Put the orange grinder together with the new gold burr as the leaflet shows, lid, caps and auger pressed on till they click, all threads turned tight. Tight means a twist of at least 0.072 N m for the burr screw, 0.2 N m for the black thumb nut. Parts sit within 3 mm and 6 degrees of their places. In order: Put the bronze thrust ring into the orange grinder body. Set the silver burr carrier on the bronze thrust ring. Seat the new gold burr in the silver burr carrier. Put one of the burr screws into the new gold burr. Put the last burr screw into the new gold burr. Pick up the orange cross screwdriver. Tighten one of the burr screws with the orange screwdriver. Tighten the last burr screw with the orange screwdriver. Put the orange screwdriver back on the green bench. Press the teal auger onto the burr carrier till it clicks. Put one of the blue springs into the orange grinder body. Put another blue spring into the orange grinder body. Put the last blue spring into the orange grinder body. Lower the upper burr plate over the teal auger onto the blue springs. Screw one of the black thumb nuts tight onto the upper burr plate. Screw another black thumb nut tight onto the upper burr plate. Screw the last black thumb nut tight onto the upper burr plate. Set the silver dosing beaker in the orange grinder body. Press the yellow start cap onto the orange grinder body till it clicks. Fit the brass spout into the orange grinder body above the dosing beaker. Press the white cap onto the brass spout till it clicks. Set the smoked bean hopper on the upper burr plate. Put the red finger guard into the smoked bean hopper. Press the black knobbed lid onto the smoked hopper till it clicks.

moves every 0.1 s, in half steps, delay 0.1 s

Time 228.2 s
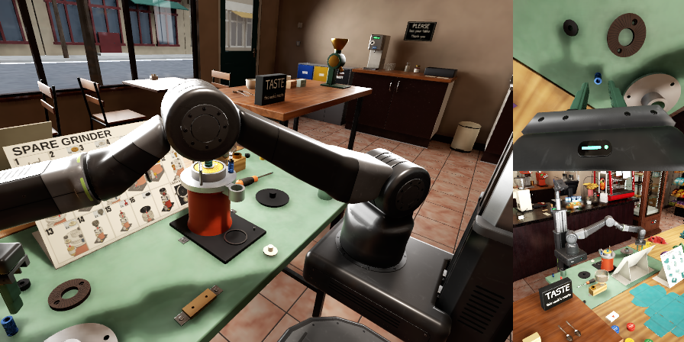C525 R394614336500600500600500509036e482527350

R503540501
R503532501
R503516501
hold
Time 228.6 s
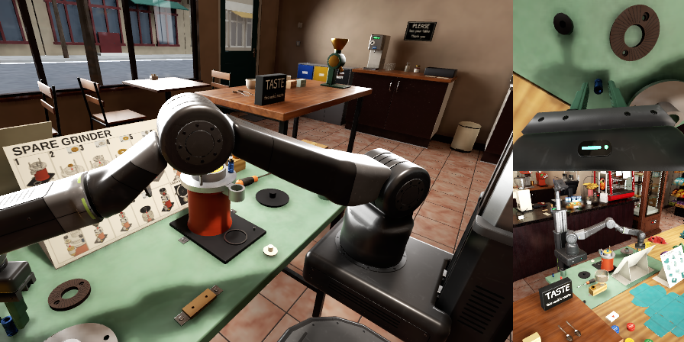C525 R394624336500600500600500509036e480532349

hold
R502498499500500500464
hold
hold
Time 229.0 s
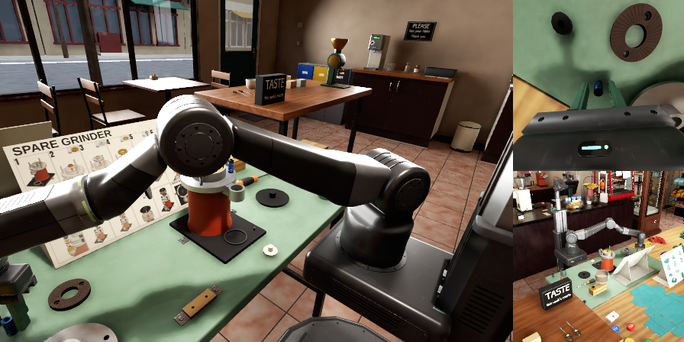C525 R394624336500600500600500509036e480532349

hold
hold
hold
hold
hold
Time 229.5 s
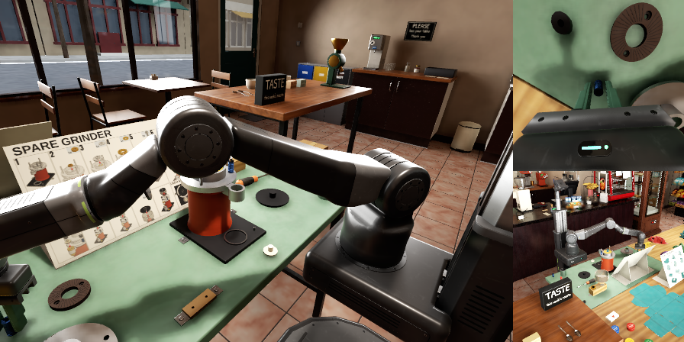C525 R394624336500600500600500509016e480532349

hold
hold
R504494500
R504478500
R508460505
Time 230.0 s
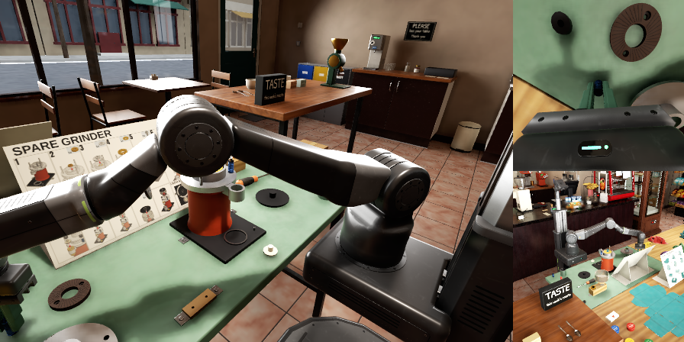C525 R394624336500600500600500509015e480532349

R522442519500502500500
R539428537500504500500
R555422550500506500500
R564424557500506500500
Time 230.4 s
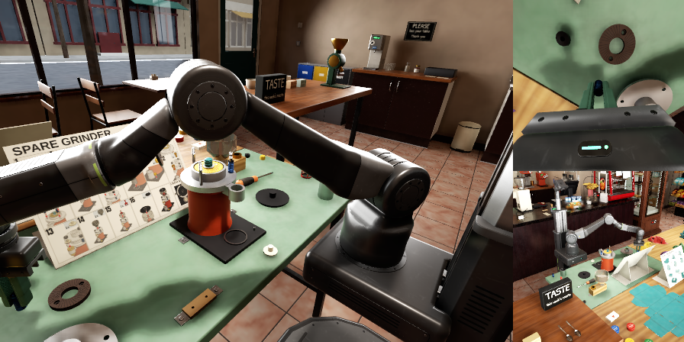C525 R400611341500600500600500507015e484519352

R567428560500506500500
R569430564501508497500
R571432565501508497500
R571434565500508500500
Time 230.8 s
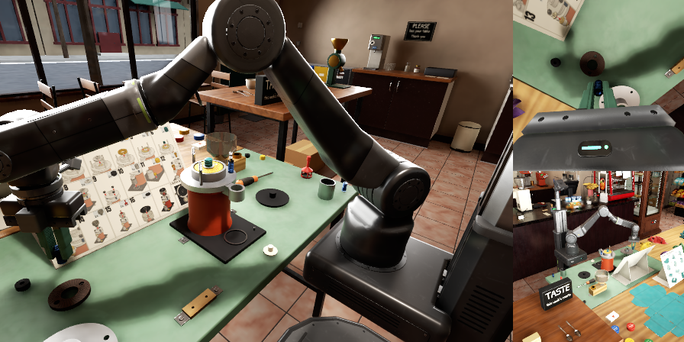C525 R417594357500600500600500501015e500493363

R574436566500508500500
R575436568501508497500
R575438568501508497500
R575440568500508500500
